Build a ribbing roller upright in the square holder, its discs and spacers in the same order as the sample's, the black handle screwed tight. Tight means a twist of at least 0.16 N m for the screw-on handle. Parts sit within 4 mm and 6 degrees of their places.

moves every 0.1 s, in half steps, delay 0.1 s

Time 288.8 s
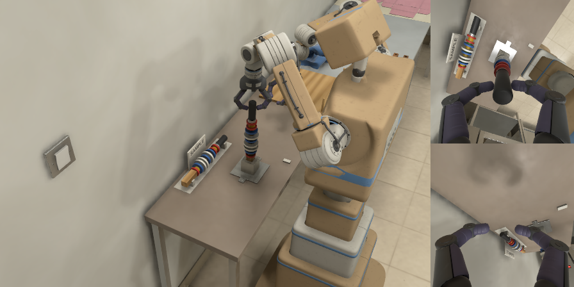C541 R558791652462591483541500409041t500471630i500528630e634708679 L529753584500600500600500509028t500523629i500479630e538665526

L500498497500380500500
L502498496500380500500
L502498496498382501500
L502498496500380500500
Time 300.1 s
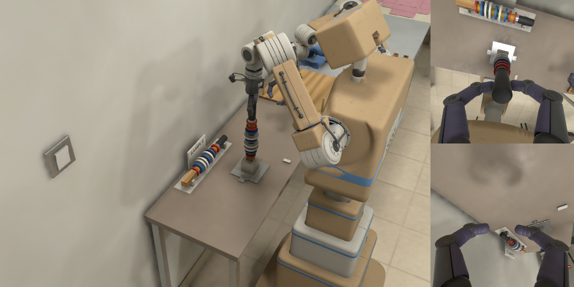C541 R558791652462591483541500409041t500471630i500528630e634708679 L529753584500600500530500595022t500519630i500481630e539665526

L500498497503536500500
L502496496500536500500
L502496496500536500500e497506505
L502498499500536500500
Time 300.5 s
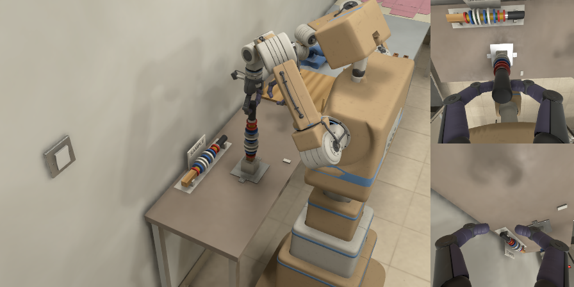C541 R558791652462591483541500409041t500471630i500528630e634708679 L529753584500600500555500584022t500519630i500481630e540665526

L500498497502538499500
L502496496502536499500e497504503
L502496496500536500500
L500498497500536500500e497504505
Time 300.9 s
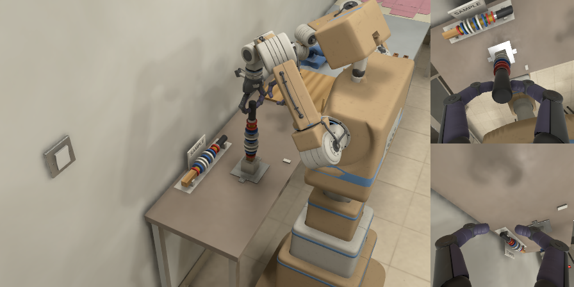C541 R558791652462591483541500409041t500471630i500528630e634708679 L529753584500600500575500566022t500519630i500481630e539665526

L500498497500538500500
L500498497502536499500
L502498496502536499500e497506503
L502496496500536500500
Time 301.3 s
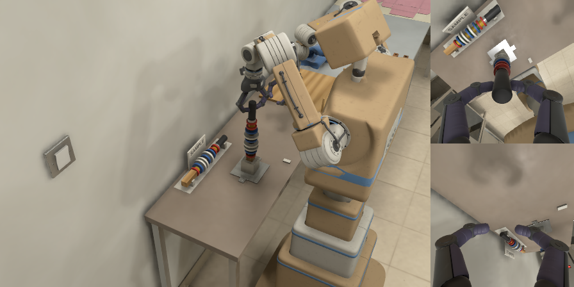C541 R558791652461591483541500409041t500471630i500528630e634708679 L529754584500600500590500543022t500519630i500481630e539665526

L503496497500536500500
L502498499500536500500e498504504
L500498497500538500500
L500496497502538499500
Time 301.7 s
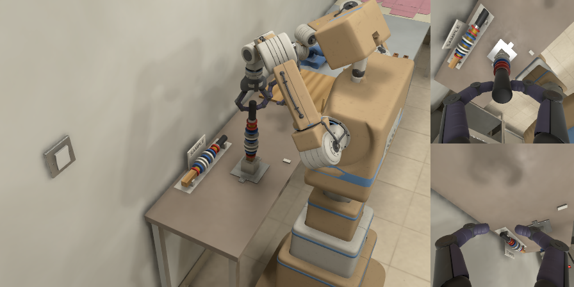C541 R558791652461591483541500409041t500471630i500528630e634708679 L529754584500600500598500518022t500519630i500481630e539665526

L503496497502536499500
L503498497500526500500
L502498496500496500500
hold
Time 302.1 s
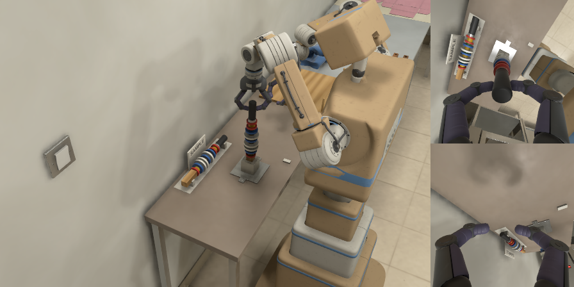C541 R558791652462591483541500409041t500471630i500528630e634708679 L529754584500600500600500494022t500519630i500481630e540665526

hold
hold
hold
L500498497500514500500
L500498497500528500500e495506504
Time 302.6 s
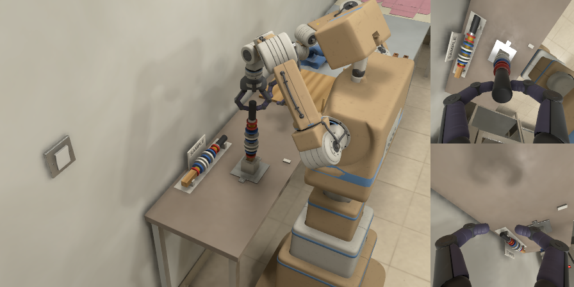C541 R558791652462591483541500409041t500471630i500528630e634708679 L529754584500600500600500499022t500519630i500481630e540665526

L500498497500522500500
hold
hold
Lt500489494i500517491
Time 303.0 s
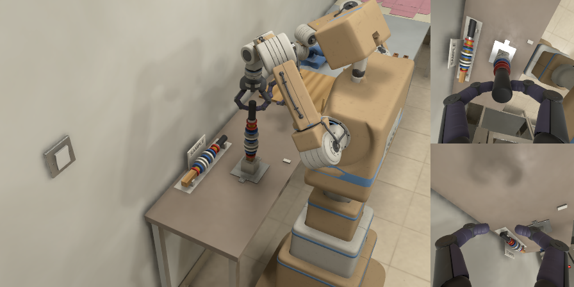C541 R558791652462591483541500409041t500471630i500528630e634708679 L529754584500600500599500487022t500519630i500481630e539665526

Lt500496498i500507498
Lt500501500i500499500
Lt500503500i500497500
Lt500505501i500495500
L502498496t500515502i500486501
Lt500512501i500488501
Li500492501
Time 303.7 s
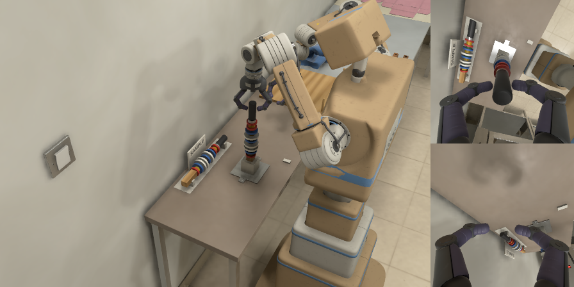C541 R558791652462591483541500409041t500471630i500528630e634708679 L529754584500600500599500486035t500526631i500475631e539665526

Lt500501500
L500496497
L500488497
L502464496
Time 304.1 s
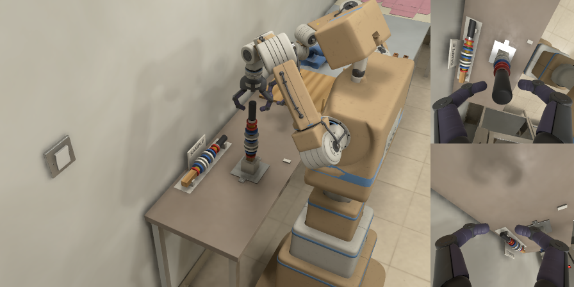C541 R558791652462591483541500409041t500471630i500528630e634708679 L529753584500600500599500486050t500534631i500467631e539665526

L501440494500498500500
L494432484500486500500
L484440469500468500500
L472464451500446500500
